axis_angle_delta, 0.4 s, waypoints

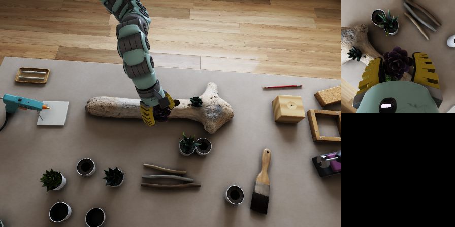R 408 454 151, -2 42 -91, 100 5 0, 57. Camera 613 692 812, -31 -29 -90, -74 67 4

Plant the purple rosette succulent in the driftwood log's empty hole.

position: -6.3 -1.7 -0.6; rotation: -0.03 -0.01 1.00 26.0; gripper: 5.3
